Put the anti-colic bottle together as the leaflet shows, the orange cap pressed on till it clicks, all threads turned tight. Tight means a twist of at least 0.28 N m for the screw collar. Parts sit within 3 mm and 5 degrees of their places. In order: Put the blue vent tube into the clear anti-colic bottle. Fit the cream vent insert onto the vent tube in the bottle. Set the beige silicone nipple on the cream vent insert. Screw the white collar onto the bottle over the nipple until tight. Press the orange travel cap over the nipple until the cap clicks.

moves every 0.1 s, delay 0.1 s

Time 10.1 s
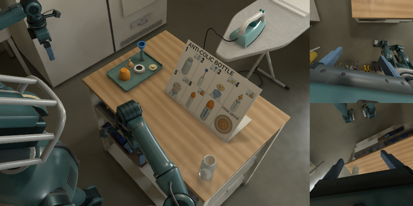C553 R479727373500600500453500588110e512691309 L386712482500600500548500412110e326670439

hold
B500501500
B501504499
B503509497
B505513495
B506517494
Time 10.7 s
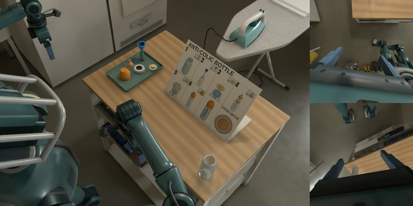C553 R479727374500600500453500588110e512691310 L386712484500600500547500412110e326670441

B507521494
B508525493
B509528491
B510531490
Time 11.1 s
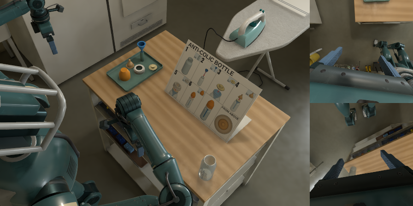C553 R478727383500600500455500589110e509691319 L388712494500600500545500411110e327670454

B511534489
B512536489
B512537488
B513538488
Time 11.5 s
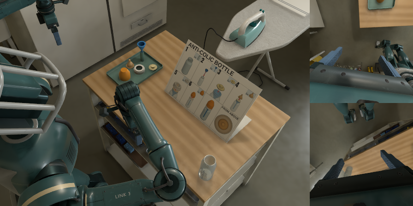C553 R477727393500600500458500591110e506691328 L390712507500600500543500410110e328670467

B513539487
B513539487
B513539487
B513538488
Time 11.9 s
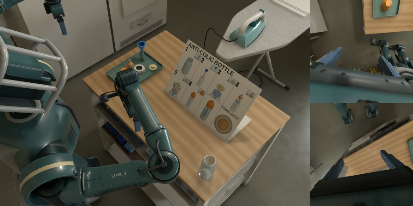C553 R476727407500600500461500592110e503691340 L393712525500600500539500408110e330670487

B512537488
B511535489
B511533490
B510530491
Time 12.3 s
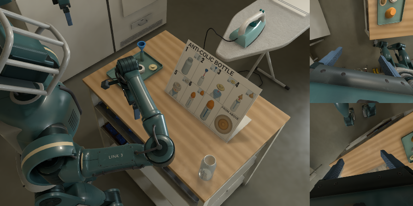C553 R476727421500600500464500593110e500691353 L397712541500600500536500407110e332670505

B509527491
B508524492
B507520493
B505516495
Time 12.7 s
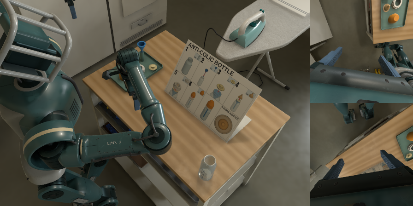C553 R476727432500600500467500594110e498691364 L401712554500600500534500406110e335670522

B504512496
B502508498
hold
hold
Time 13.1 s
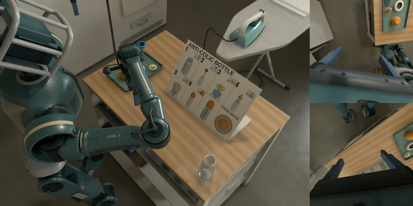C553 R476727436500600500468500595110e498691367 L402712559500600500533500405110e336670526

hold
hold
hold
hold
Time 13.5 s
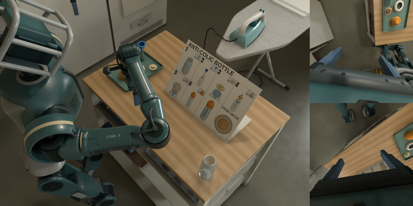C553 R476727435500600500468500595110e498691367 L402712559500600500533500405110e335670525

hold
R517504500513505501500e501507470
R534508501526511503500e500521442
R546510499535514506500e493535425 Le500500500
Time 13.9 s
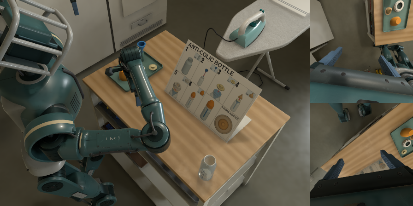C553 R480729436499599512473488595110e498692363 L402712559500600500533500405110e335670526

R549510498539514508500
R550509495540514510500
R549506490540513512500
R546505484539512515500
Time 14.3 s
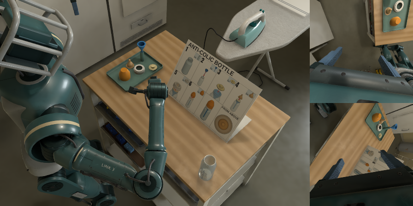C553 R500732434496578563495437578110e492708333 L402712559500600500533500405110e335670526

R543504479537512517500
R539504473534512519500
R536505468532511521500
R532507462530512525500
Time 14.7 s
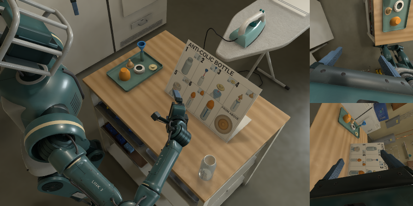C553 R519734422496530595529409530110e473726313 L402712559500600500533500405110e335670526

R529509457529512528500
R525512452527514531500
R521515449524516532500e468516485
R516519447520517533500
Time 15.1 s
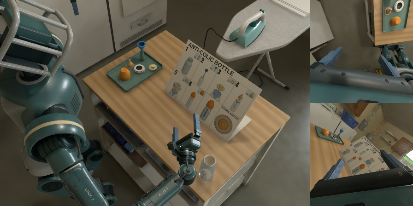C553 R529739402512493599566426486110e460736307 L402712559500600500533500405110e335670526

R512523448517519533500
R508526452514520532500
R505528455512521530500
R504530456510524528500
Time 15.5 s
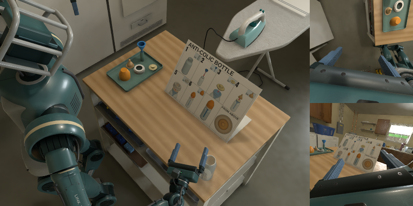C553 R533748384541485590581462456110e449736301 L402712559500600500533500405110e335670526

R502532458508525526500
R501530462506524523500
R500525468504520518500
R499515481503512510500
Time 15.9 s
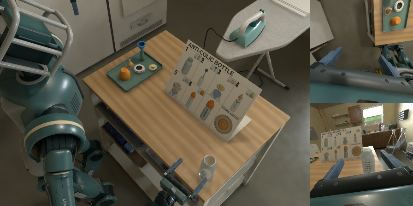C553 R534762366574498567567497426110e429739297 L402712559500600500533500405110e335670526

R500505494501505503500
hold
R500500501500500500500
R501501502500500500482
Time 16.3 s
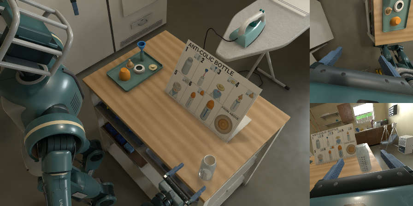C553 R534763364577500564564500423110e427741298 L402712559500600500533500405110e335670526

R510506509
R519511518e522512512
R524513522500499500500e527514515
R524513522500499500490e526514517
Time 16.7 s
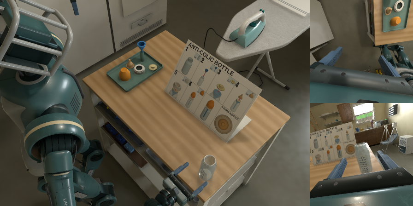C553 R540766369577500563563500423092e431743301 L402712559500600500533500405110e335670526

R522511520
R521508519500500501495
R519506518500500501500
R518505516
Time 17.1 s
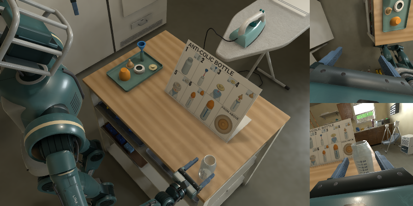C553 R549770377577500564564500423078e442749308 L402712559500600500533500405110e335670526

R515503513
R511501510
R506500506
hold
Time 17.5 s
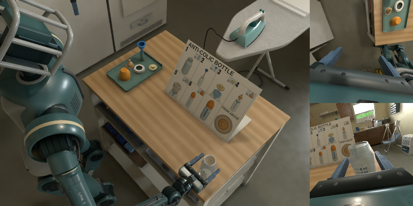C553 R555771382577500564564500423078e448751313 L402712559500600500533500405110e335670526

hold
R500500499500500500472
R500500499
hold
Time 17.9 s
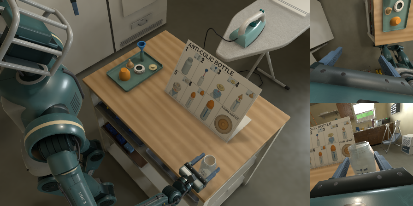C553 R555771382577500564564500423068e448751313 L402712559500600500533500405110e335670526

hold
hold
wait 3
R491492518500496500500
R481484536500491500500
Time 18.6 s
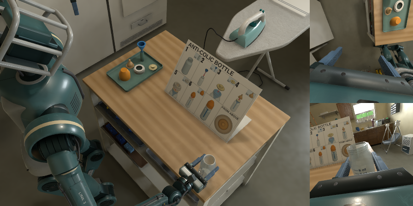C553 R555771382577500564564500423060e448751313 L402712559500600500533500405110e335670526

R475477549500489500500
R472476554500488500500
R471476556500487499500
R471477556500487499500
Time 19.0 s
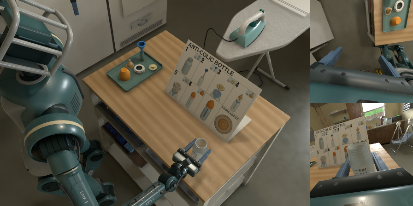C553 R544762403566500575575500434060e453750314 L402712559500600500533500405110e335670526

R471478556500487500500
R470480557501487500500
R471482557500487500500
R470485558500488500500
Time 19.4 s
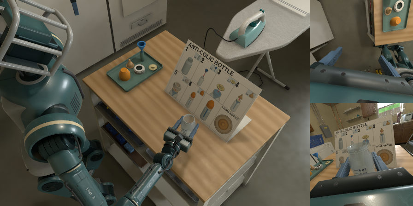C553 R532754427551500586586500449060e462749320 L402712559500600500533500405110e336670526

R470489558500489500500
R470493558500490500500
R470497557500491500500
R470501557500492500500
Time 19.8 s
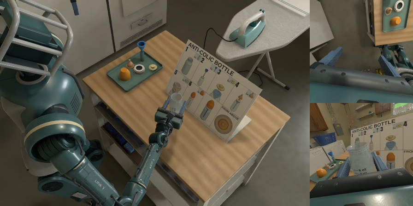C553 R522750448539500592592500461060e469750330 L402712559500600500533500405110e335670526

R470506556500493500500e504516545
R469510556500494500500
R468515554499496500500
R468518553499497500500
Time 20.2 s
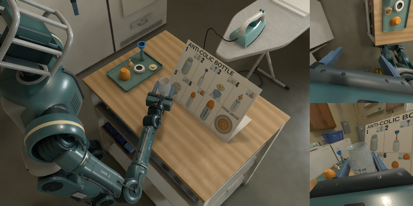C553 R510753472529500596596500471060e471756349 L402712559500600500533500405110e335670526

R469520551500498500500
R470522549500498500500
R473520541
R479517531
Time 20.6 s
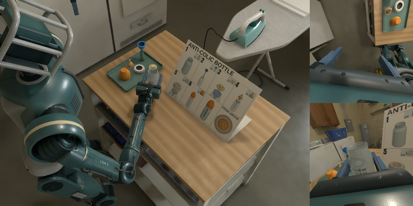C553 R497761494526500597597500474060e464763369 L402712559500600500533500405110e336670526

R489518517
R497519506
R500513500
hold
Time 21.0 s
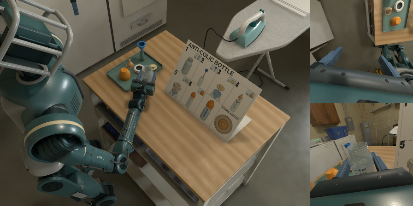C553 R492770503525500597597500475060e456766378 L402712559500600500533500405110e336670526

R500500500
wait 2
R500502499
R500504500
R500505500
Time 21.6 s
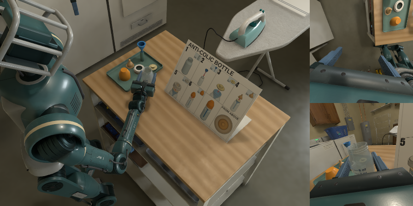C553 R492770503525500597597500475060e456766378 L402712559500600500533500405110e336670526

R500504500
R500504500
R500504500
R500504500
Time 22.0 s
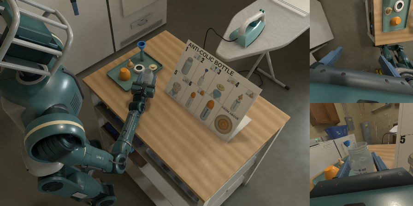C553 R492772503525500597597500475060e455767379 L402712559500600500533500405110e336670526

R500505500
hold
R500500500
hold
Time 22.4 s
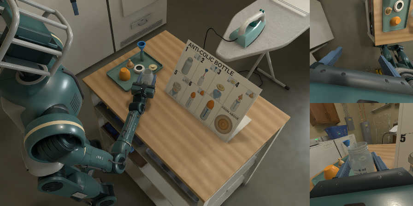C553 R492773503525500597597500475060e455767379 L402712559500600500533500405110e335670526

hold
hold
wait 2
L518511496493504489500
L538523491485509477500
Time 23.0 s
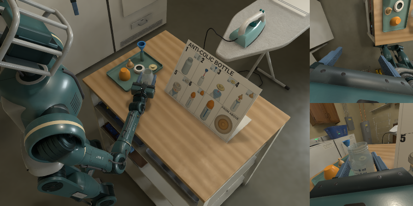C553 R492773503525500597597500475060e455767379 L402712559500600500533500405110e336670526

L551529490482512469500
L556528492483512468500
L558524496486512471500
L559522500490511475500
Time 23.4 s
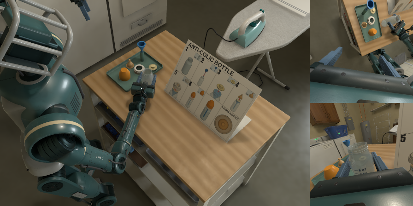C553 R492773503525500597597500475060e455767379 L424724554539587471508465407110e339685534

R500500500 L558521504495509482500
L557520506501508489500
L556521506507507499500
L554524504512507507500
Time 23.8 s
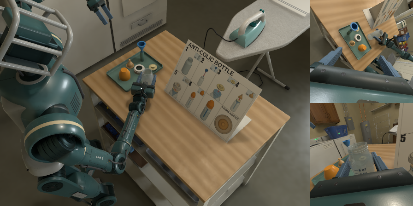C553 R492773503525500597597500475060e455767379 L447732556552575460487461409110e355695544

L551528500516506515500
L548531496519505520500
L545531492521504524500
L541531491522503526500e579514497
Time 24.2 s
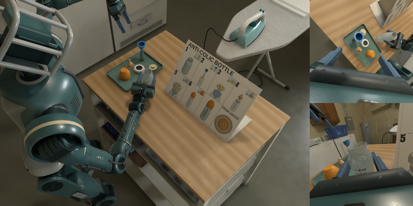C553 R492773503526500597597500474060e455767379 L466742555535590472484476404110e376704549

L533525491519502524500
L524518493515502519500
L512510496509501511500
L504504499
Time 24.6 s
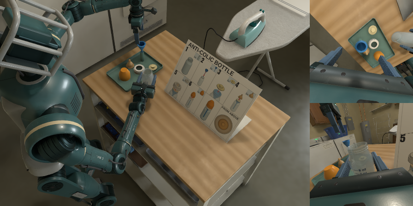C553 R492773503526500597597500474060e455767379 L480753551503600497484497401110e404708545

hold
hold
L500510500500500500460
L500520500500500500460
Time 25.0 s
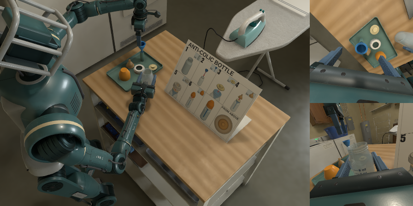C553 R492773503525500597597500475060e455767379 L481754551500600500484500401110e407709545

L499524501500500500460
L499521501500500499464
L499515501
L500510500
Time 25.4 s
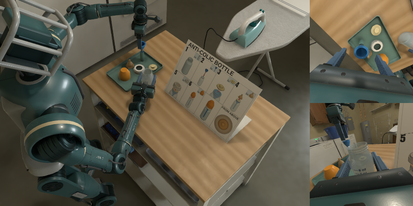C553 R492773503525500597597500475060e455767379 L481763551500600500484500401078e406712544

hold
hold
hold
L500500500500500500475
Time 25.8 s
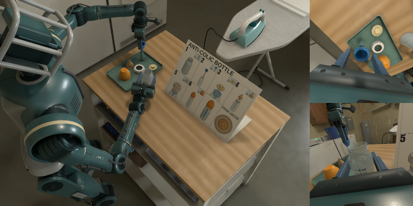C553 R492773503525500597597500475060e455767379 L481765551501600500484500401064e406713544

hold
hold
hold
hold
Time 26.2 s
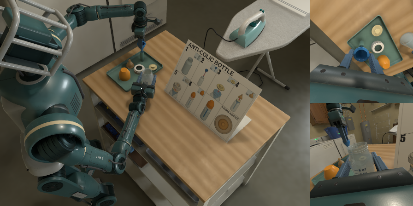C553 R492773503525500597597500475060e455767379 L481765551501600500484500401044e406713544

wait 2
L499500500500500501495
hold
L500500500500500500500
hold
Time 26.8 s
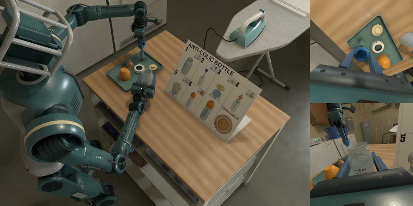C553 R492773503525500597597500475060e455767379 L481765551500600500484500401042e406713544

hold
hold
L500482500
L500463500
L501452500
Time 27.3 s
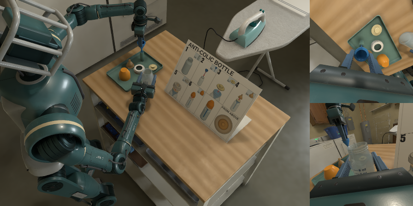C553 R492773503525500597597500475060e455767379 L481760551500600500484500401042e406712544

L501454498
L502460490500499500500
L504466480500497500500e507486499
L507474466500495500500
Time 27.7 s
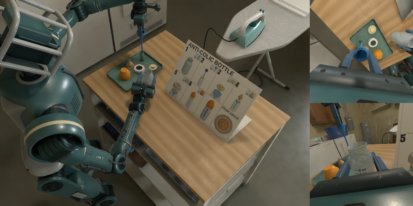C553 R492773503525500597597500475060e455767379 L482740547501600500486500401042e409705544

L509481454500494500500e513491496
L510485447499493500500e515490495
L510485447499492500500e517484494
Re500499500 L510485447500492500500e518480492
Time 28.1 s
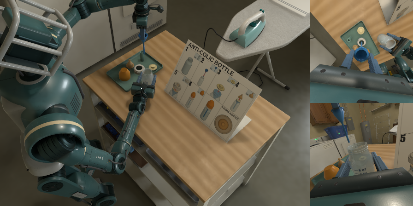C553 R492773503525500597597500475060e455767379 L485734530501600500495500400042e413702543

L510485447500493500500e520481490
L510486447499493500500e523480487
L509488449499493500500e522481486
L507497460500494500500
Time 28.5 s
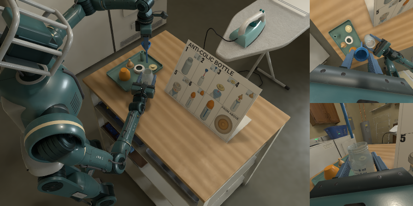C553 R492773503525500597597500475060e455767379 L489727505500600500507500400042e424691537

L505509473500496500500
L503523487
L501531496
L500535500
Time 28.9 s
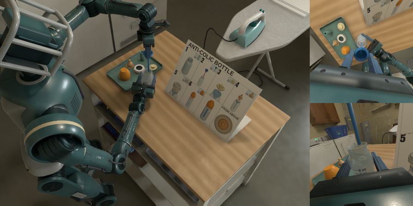C553 R492773503525500597597500475060e455767379 L490733497500600500511500401042e427693535

L499534501
L499531501
L500527501
L500519500e500505500
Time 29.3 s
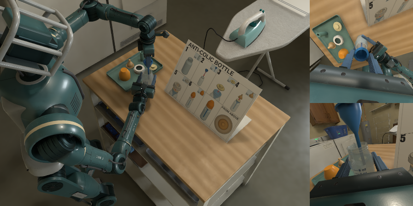C553 R492773503525500597597500475060e455767379 L490747497500600500510500401042e426699536

L500511500
L500504500
hold
hold
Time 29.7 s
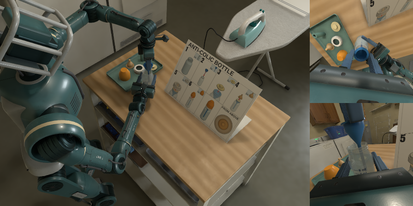C553 R492773503525500597597500475060e455766379 L490751498500600500510500401042e426701536

hold
L499506499
L497513499
L496517499
L497516500
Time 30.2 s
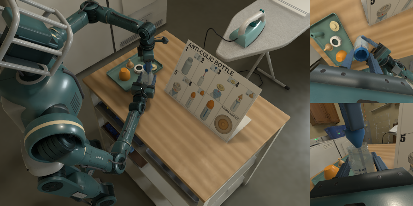C553 R492773503525500597597500475060e455767379 L489755497500600500510500401042e425702537

L498512500
L499510500
L500508500
L500508500
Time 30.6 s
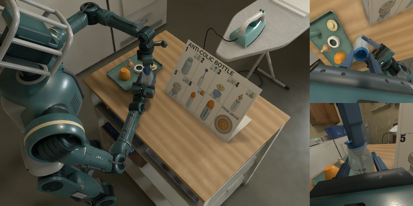C553 R492773503525500597597500475060e455767379 L489760497500600500510500401042e425705537

hold
L500502500
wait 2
L500501500500500500516
hold
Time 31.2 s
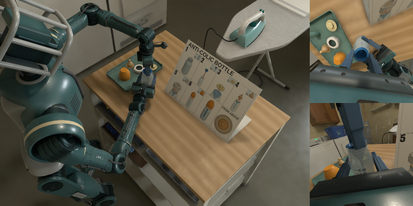C553 R492773503525500597597500475060e455766379 L489761497500600500510500401042e425706537

hold
hold
L500490500
L500473500
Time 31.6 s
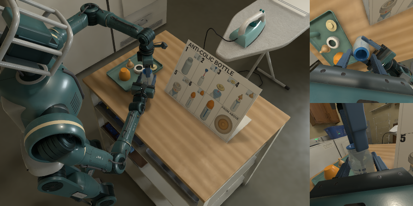C553 R492773503525500597597500475060e455767379 L489761497500600500510500401058e425706537

L500468504500501500478
L499479512500502500500
L497499524500504500500
L496517534500506500500e484502509
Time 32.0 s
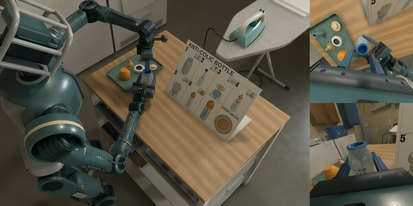C553 R492773503525500597597500475060e455767379 L488751500500600500508500400039e422702538

L496529540500507500500
L499533542500508500500
L504534541500508500500
L511533539501508500500
